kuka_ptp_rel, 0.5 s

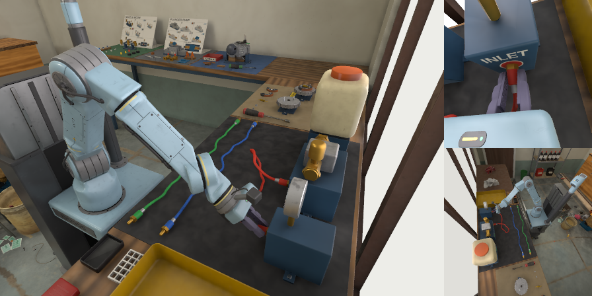R joints 19 29 22 111 32 -14 147, 676 -11 918, 79 2 -61, 3 -100 0, 16. Torso joints 394. Base. Camera 787 -388 1405, -40 73 -55, 88 47 -1

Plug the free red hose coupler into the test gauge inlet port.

PTP_REL {A1 -10.67, A2 -9.45, A3 -12.91, A4 5.32, A5 12.04, A6 2.18, A7 -3.06}
GRIP(33.3)
